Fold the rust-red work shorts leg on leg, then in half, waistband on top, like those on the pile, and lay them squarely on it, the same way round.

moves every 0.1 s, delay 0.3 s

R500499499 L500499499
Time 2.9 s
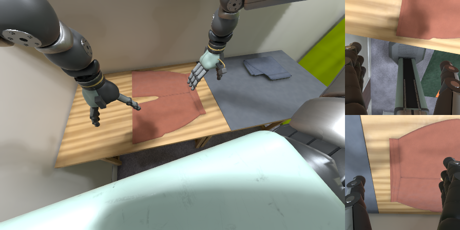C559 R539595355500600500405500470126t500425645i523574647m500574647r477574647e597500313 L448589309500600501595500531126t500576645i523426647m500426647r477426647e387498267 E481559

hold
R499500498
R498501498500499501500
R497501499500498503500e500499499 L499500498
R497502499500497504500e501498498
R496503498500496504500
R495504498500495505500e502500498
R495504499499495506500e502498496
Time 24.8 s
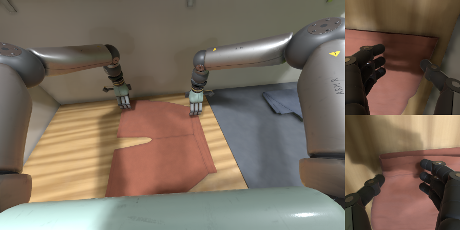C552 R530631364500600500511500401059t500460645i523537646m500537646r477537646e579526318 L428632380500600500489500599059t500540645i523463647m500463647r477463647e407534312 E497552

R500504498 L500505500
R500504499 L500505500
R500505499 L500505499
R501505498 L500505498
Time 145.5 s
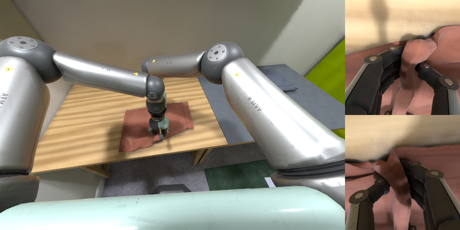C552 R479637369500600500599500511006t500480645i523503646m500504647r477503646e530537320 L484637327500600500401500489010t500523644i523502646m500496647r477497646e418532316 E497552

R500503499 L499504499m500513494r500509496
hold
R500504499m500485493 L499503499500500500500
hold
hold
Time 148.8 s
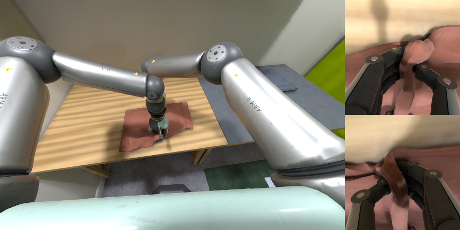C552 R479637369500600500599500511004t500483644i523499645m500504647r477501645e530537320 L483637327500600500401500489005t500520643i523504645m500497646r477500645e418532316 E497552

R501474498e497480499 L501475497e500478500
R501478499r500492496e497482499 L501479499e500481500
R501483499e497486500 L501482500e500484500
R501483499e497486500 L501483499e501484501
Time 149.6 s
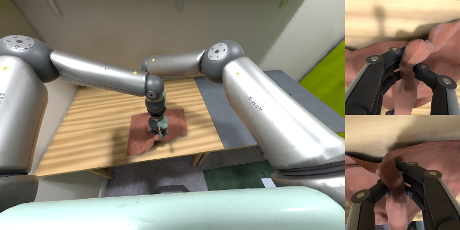C552 R479636368500600500599500511004t500483644i523499645m500504647r477500645e530536319 L483636327500600500401500489005t500520643i523504644m500496646r477501645e418532315 E497552

R501482499e497485500 L500482499e501483501
R501484500e496485500 L501484499e502483501
R501489499e496491500 L501490498e502488501
hold
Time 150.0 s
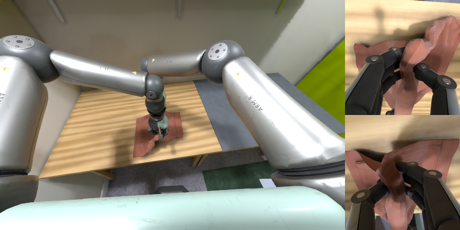C552 R479636368500600500599500511004t500483644i523498645m500504647r477500645e530536319 L483636327500600500401500489005t500520643i523504644m500496646r477501645e418532315 E497552

hold
R501499499
hold
hold
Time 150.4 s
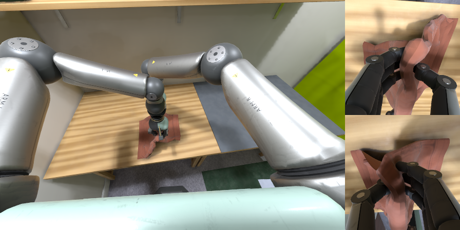C552 R478638368500600500599500511004t500483644i523498645m500504647r477500645e530537319 L483638327500600500401500489005t500520643i523504644m500496646r477501645e418533316 E497552

hold
R501490499 L501491499
R501482499 L500483499
R501478498 L500479499
R501478497 L501479498
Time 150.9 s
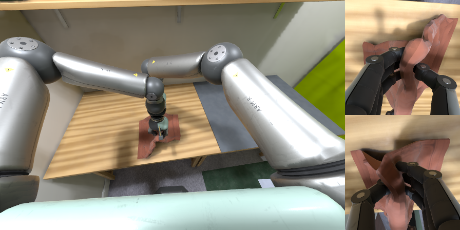C552 R479638368500600500599500511004t500483644i523498645m500504647r477500645e530536319 L483637326500600500401500489005t500520643i523504644m500496646r477501645e418532315 E497552

R501477498 L501478498
R501477499 L501476499
R501476499 L501476499
R501475499 L501476499e500478493
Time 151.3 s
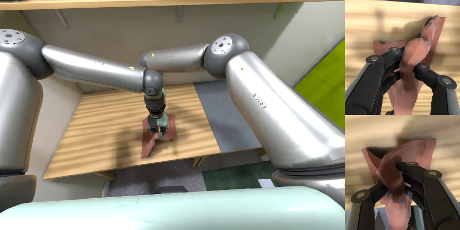C552 R478629368500600500599500511004t500483644i523498645m500504647r477500645e532530318 L483629326500600500401500489005t500520643i523504644m500496646r477501645e417527314 E497552

R501475498 L501476499e503473491
R502475498r500492496 L501475499e501478492
R502476498500501500500 L500476498e498485493
R502477498500502500500 L499477498500501500500e497487493
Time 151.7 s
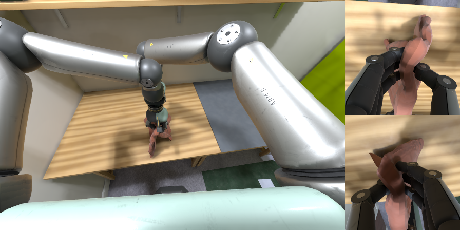C552 R479620368500600500599500511004t500483644i523498645m500504647r477500645e532526317 L483620326500600500401500489005t500520643i523504644m500496646r477501645e416521312 E497552

R504478496500504500500 L498479496500504500500e497487493
R506479494500507501500 L497479494500507500500e497482490
R509481492500509501500 L496481492500509500500e497478487
R510483491499510500500 L495483491500510500500e496482488
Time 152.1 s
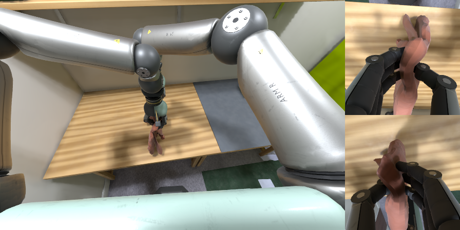C552 R479610368500600500600500510004t500483644i523498645m500504647r477500645e532520316 L483610326500600500401500490005t500520643i523504644m500496646r477501645e415513308 E497552

R510485490499511500500 L494486491500511500500
R510489490500512500500e511489497 L493489491499512500500
R511492489500513500500e514489497 L492491491499513500500
R512494487500514500500e515491499 L492494490500514500500
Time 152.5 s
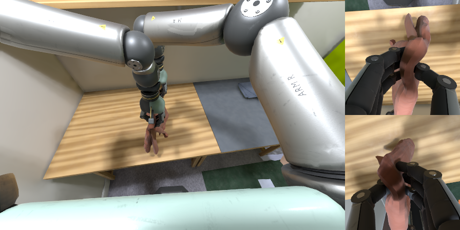C552 R482602365500600500600500496004t500483644i523498645m500504647r477499645e539515315 L480602324500600500400500504005t500519643i523504644m500496646r477501645e412504302 E497552

R513496485500515500500e517492499 L492496490500515500500
R514498484499516500500e518496500 L491498491500516501500
R514499483499517500500m500484493e520499501 L491499491500517501500
R513499482500517500500t500521490e519496500 L491499492500517500500
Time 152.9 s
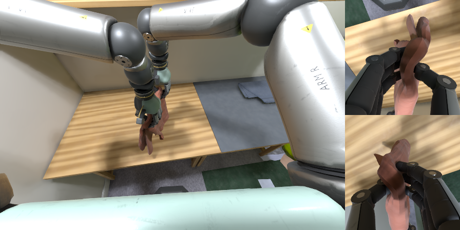C552 R487599360500600500597500476004t500483644i523498645m500504647r477500645e546509314 L477599320501600500403501525005t500519643i523505644m500496647r477501645e408502299 E497552

R513499481500518500500e518494498 L491499492500517500500
R512499480500518500500t500521490i500493496e518496498 L491499492500517500500
R512499479500517500500e518500500 L492499493500517500500
R512498479499517500500r500492496e518501500 L492499495500517500500
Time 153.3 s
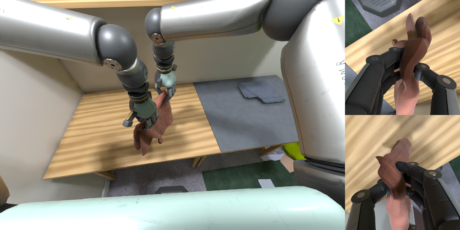C552 R492599353500600500588500452004t500483644i523498644m500505648r477500645e555507313 L472599317500600500412500548005t500519643i523505644m500496647r477501645e404501296 E497552

R512499479499517501500e516497497 L493499496500517500500
R510499480500517500500e513493495 L494499496500516500500
R509499479500516500500e511495496 L495499495500515500500
R508499479499515500500 L496499496500515500500
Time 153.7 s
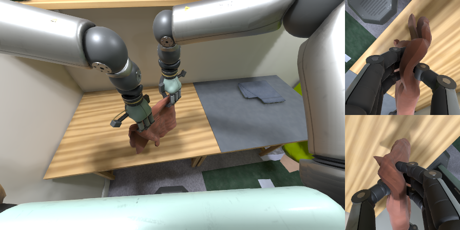C552 R497598345500600500572500431004t500484644i523498644m500505648r477499645e564506313 L468599315500600500428500569005t500519643i523505644m500496647r477501644e401501294 E497552

R507499481499514500500 L496499497500514500500
R507499482500513500500 L497499498500513500500
R506499483500512500500 L498499498500512500500
R505499484500511500500 L498499498500511500500
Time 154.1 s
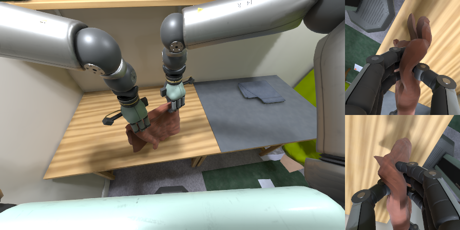C552 R501598336500600500554500416003t500484644i523498644m500505648r477499645e569505311 L466599314500600500446500584005t500519643i523505644m500496647r477501644e399500293 E497552

R504499485500510500500 L498499498500510500500
R504499486499509500500 L499499498501509500500
R503499488499508500500 L499499499501508500500e501497498
R503499489500507500500 L499499499500507500500
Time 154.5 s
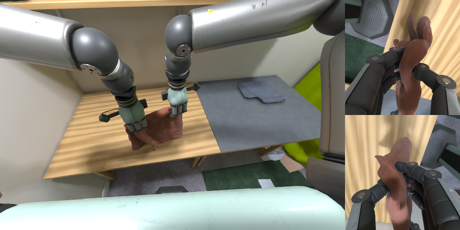C552 R503598330500600501538500408003t500484644i523498644m500505648r477499645e573505311 L465599314500600500461501592005t500519643i523505644m500496647r477501644e397500292 E497552

R502499490500506500500e502497498 L500498498500506500500
R502499491500505500500e500494496 L500498499500505500500
R501499492500505500500e500493496 L500499499500505500500
R501499493500504500500e500494496 L500499499500504500500
